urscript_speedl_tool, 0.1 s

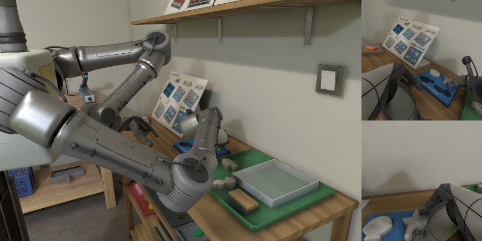R 122 444 1018, -7 76 65, 99 -3 13, 18, tips 15 28 134, 16 75 135, 7 49 68, -11 47 60. L -117 364 915, 74 67 -9, -13 0 -99, 42, tips 12 -10 134, 16 -91 136, 7 -47 80, -11 -43 71. Base. Camera 480, -1 31 95, 100 4 0

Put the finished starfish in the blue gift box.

speedl(in_tool([-0.010, -0.001, 0.015, 0.00, 0.00, 0.00]), a=5) # right
rq_move(248) # right
set_thumb([0.000, 0.000, 0.000]) # right
set_index([0.000, 0.000, 0.000]) # right
set_middle([0.000, 0.000, 0.000]) # right
set_ring([0.000, 0.000, 0.000]) # right
speedl(in_tool([0.000, 0.000, 0.000, 0.00, 0.00, 0.00]), a=5) # left
rq_move(151) # left
set_thumb([0.000, 0.000, 0.000]) # left
set_index([0.000, 0.000, 0.000]) # left
set_middle([0.000, 0.000, 0.000]) # left
set_ring([0.000, 0.000, 0.000]) # left
set_base([0.000, 0.000, 0.00])
